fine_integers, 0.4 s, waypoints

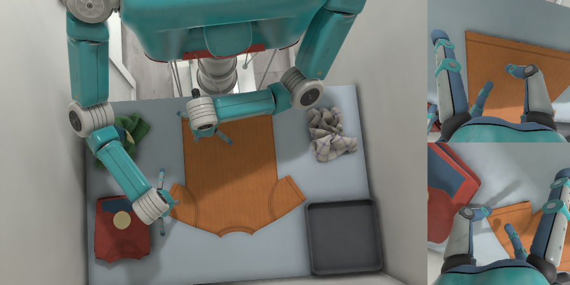R 490 -230 846, -1 0 -100, 9 100 0, 34, tips 0 -24 123, 96 0 109, 0 24 123, -94 0 110. L 278 -75 865, 0 1 -100, -80 60 0, 34, tips 0 23 123, 92 0 112, 0 -24 123, -92 0 112. Base. Camera 465 -69 1932, -13 2 -99, 12 99 0
49000,-22953,84559,-1473,-31298,29,3409,0,-2380,12311,9621,0,10858,0,2369,12315,-9429,0,11029,27813,-7462,86518,-14076,28020,112,3364,0,2341,12311,9169,0,11248,0,-2364,12278,-9202,0,11219,0,0,0

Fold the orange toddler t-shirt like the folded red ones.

50303,-20276,84612,-452,-31327,57,3385,0,-2388,12310,9632,0,10887,0,2340,12326,-9738,0,10722,27808,-7588,86429,-14086,28016,112,3400,0,2345,12309,9608,0,10817,0,-2398,12290,-9589,0,10830,129,305,-547
